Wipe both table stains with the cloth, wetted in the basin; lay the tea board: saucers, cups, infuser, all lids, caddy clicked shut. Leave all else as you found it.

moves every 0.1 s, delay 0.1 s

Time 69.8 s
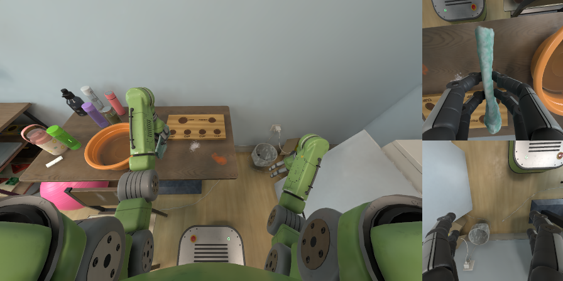C554 R599673324500600500400500500126t518426647i518574647m482574647r482426647e562631259 L436637356500600501400500508000t518502646i518487646m482492647r482507647e446600286 E500553

L461477513500493500500
L451487505501493500500
L448493498501493500500
L447497494500493500500
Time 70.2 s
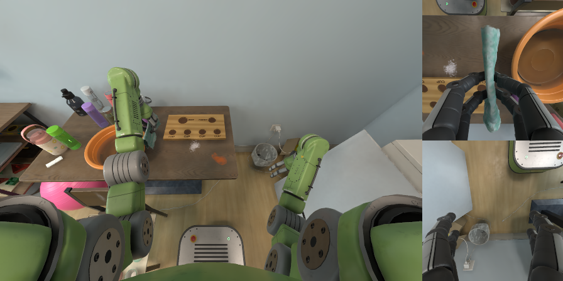C554 R599673324500600500400500500126t518426647i518574647m482574647r482426647e562631259 L422628361500600500400500498000t518502646i518487646m482492647r482507647e440594291 E500553

L447499493500493500500
L448501493501493500500
L448502493501493501500
L448504495500493501500
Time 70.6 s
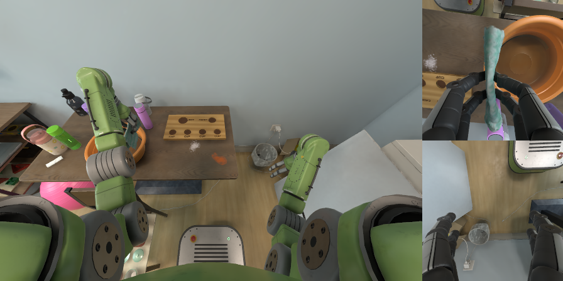C554 R599673324500600500400500500126t518426647i518574647m482574647r482426647e562631259 L397628358501600501401501486000t518502646i518487646m482492647r482507647e426593293 E500553

L449508497500493501500
L455518498500494501500
L464530499501496501500
L479541499501498501500
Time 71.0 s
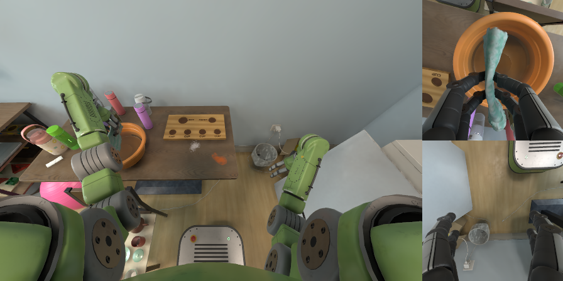C554 R599673324500600500400500500126t518426647i518574647m482574647r482426647e563631259 L376634357500600500403500477000t518502646i518487646m482492647r482507647e415596295 E500553

L494548499
L501550499
L503547499
L502538499
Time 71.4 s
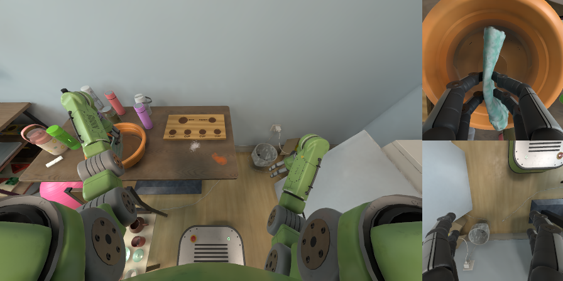C554 R599673324500600500400500500126t518426647i518574647m482574647r482426647e563631259 L372655357500600500403500476000t518502646i518487646m482492647r482507647e415607294 E500553

L502528499
L501515499
L501504499
hold
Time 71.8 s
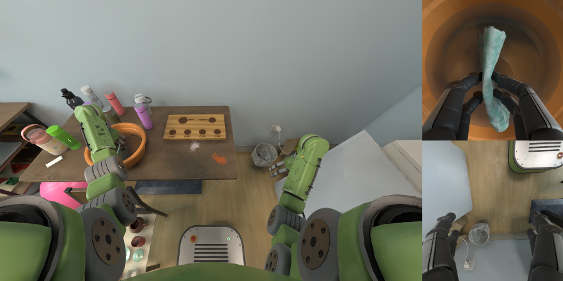C554 R599673324500600500400500500126t518426647i518574647m482574647r482426647e563631259 L372665357500600500403500476000t518502646i518487646m482492647r482507647e416610293 E500553

hold
hold
hold
hold
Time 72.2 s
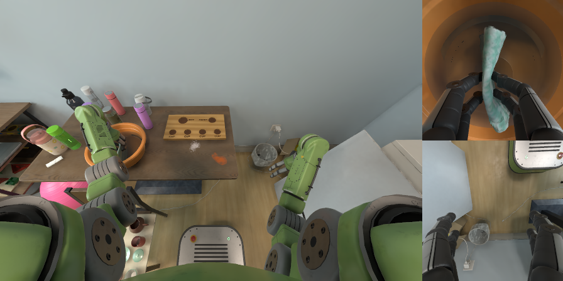C554 R599673324500600500400500500126t518426647i518574647m482574647r482426647e563631259 L372665357500600500403500476000t518502646i518487646m482492647r482507647e416611293 E500553

hold
L501498499
hold
hold
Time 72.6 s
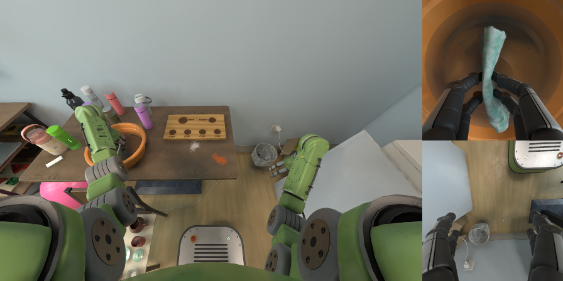C554 R599673324500600500400500500126t518426647i518574647m482574647r482426647e563631259 L372665357500600500403500476000t518502646i518487646m482492647r482507647e416610293 E500553

hold
L501488499
L501476499
L500463499
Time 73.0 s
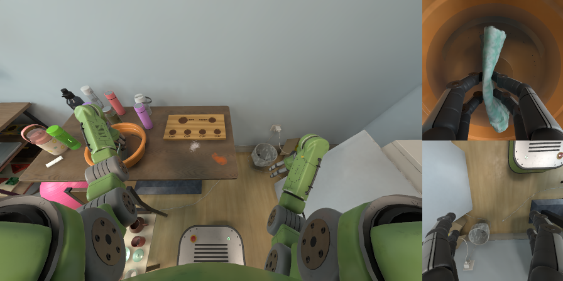C554 R599673324500600500400500500126t518426647i518574647m482574647r482426647e563631259 L372661357499600501403500476000t518502646i518487646m482492647r482507647e416609293 E500553

L501454499
L501446499
L503446499500501500500
L512455499500506500500
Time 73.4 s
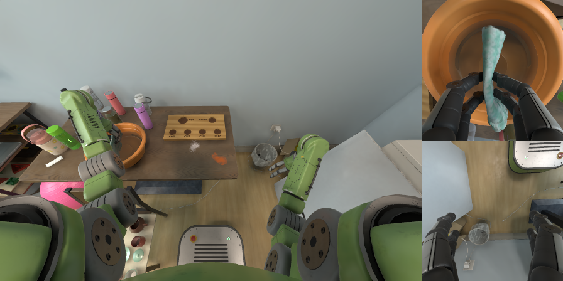C554 R599673324500600500400500500126t518426647i518574647m482574647r482426647e563631259 L372641357499600501403499476000t518502646i518487646m482492647r482507647e415599295 E500553

L524467499499512499500
L535479498499516499500
L542487499499519500500
L545493500499520500500
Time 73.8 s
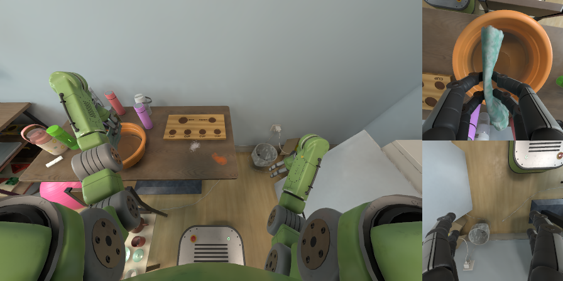C554 R599673324500600500400500500126t518426647i518574647m482574647r482426647e563631259 L384629357500600501400500495000t518502646i518487646m482492647r482507647e422593293 E500553

L545496502500519500500
L545498503500519499500
L544499504499519499500
L544500505499519499500
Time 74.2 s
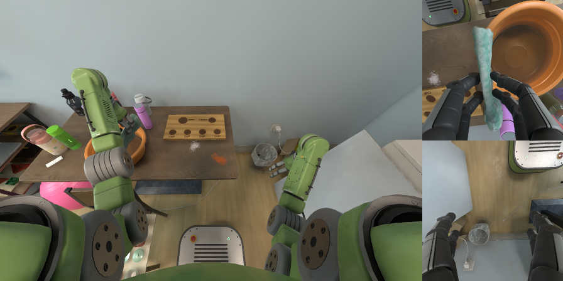C554 R599673324500600500400500500126t518426647i518574647m482574647r482426647e562631259 L403627358500600501403499524000t518502646i518487646m482492647r482507647e432592291 E500553

L544500505500519500500
L544499505500519500500
L543500503500519499500
L541506497500520499500
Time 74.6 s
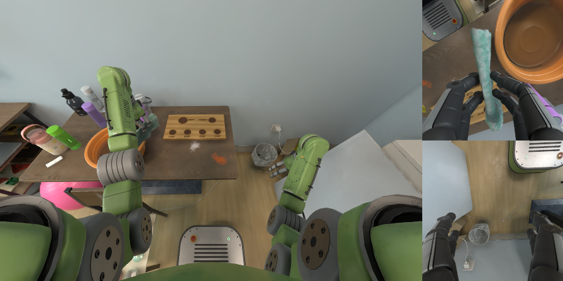C554 R599673324500600500400500500126t518426647i518574647m482574647r482426647e562631259 L420627361499600501412499548000t519502646i518487646m482492647r482506647e439592291 E500553

L539513491500519499500
L536519487500519500500
L533522486500519500500
L533525489500519499500
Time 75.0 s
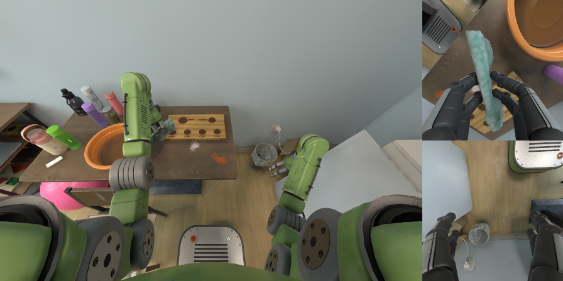C554 R599673324500600500400500500126t518426647i518574647m482574647r482426647e562631259 L439634358500600501433499574000t519502646i518487646m482492647r482506647e448599284 E500553

L534526494500519499500
L535527497500519500500
L535526498500519500500
L534526498500519499500
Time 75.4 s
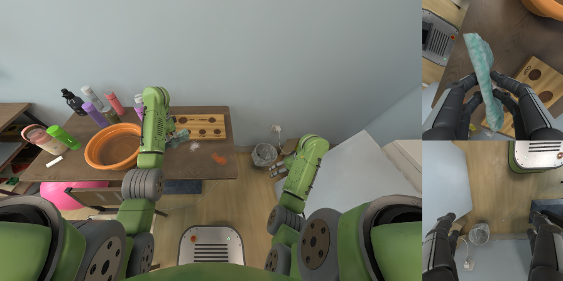C554 R599673324500600500400500500126t518426647i518574647m482574647r482426647e562631259 L454646356500600501457499590000t519502646i518487646m482492647r482506647e454607281 E500553

L534526498500519499500
L532528497500519500500
L528528498501518500500
L517527499506512500500
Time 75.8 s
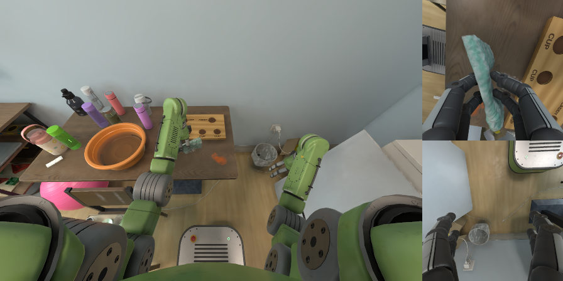C554 R599673324500600500400500500126t518426647i518574647m482574647r482426647e562631259 L467656355500600500481500598000t519502646i518487646m482492647r482506647e458612281 E500553

L506524501512505500500
L500523501515502500500
L499522501515501501500
L499522501514501501500
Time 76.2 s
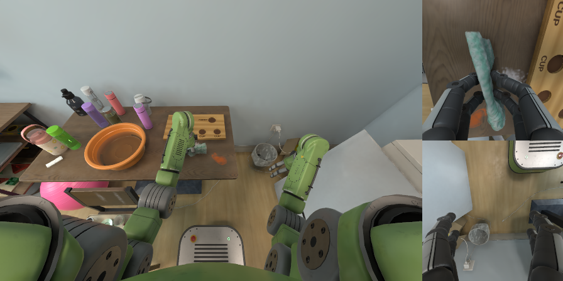C554 R599673324500600500400500500126t518426647i518574647m482574647r482426647e562631259 L472669357499599517493483598000t519502646i518487646m482492647r482506647e458624270 E500553

L500520501513501500500
L500516500509501500500
L499512499
L499506499
